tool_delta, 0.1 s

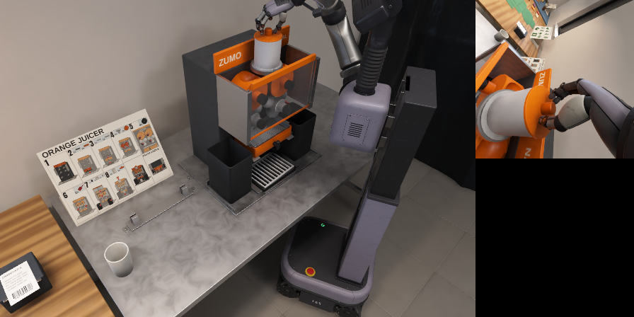R 97 446 1093, -23 94 26, -95 -15 -28, 34, tips 12 16 105, 20 62 105, 5 63 105, -9 34 55. Base. Camera 1775, 0 68 74, 100 0 0

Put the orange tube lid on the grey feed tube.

R496502489500500500502t501498500i500500500m500500500r500500500 B500500500
